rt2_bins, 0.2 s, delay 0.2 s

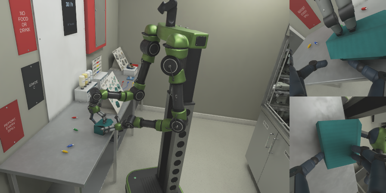R 472 -97 929, -35 26 -90, -73 53 43, 66, tips 0 -42 141, 12 41 142, -12 41 142. L 441 -30 892, 89 -20 -40, -41 -75 -53, 81, tips 0 31 129, 12 -103 128, -12 -30 131. Base. Camera 578 1271 1780, -28 -87 -41, -96 28 7

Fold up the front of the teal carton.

0 128 129 126 122 119 128 122 128 128 128 128 128 128 128 128 128 129 127 128 128 128 128 91 128 128 128 128 128 128 128 128 128 128 128 128
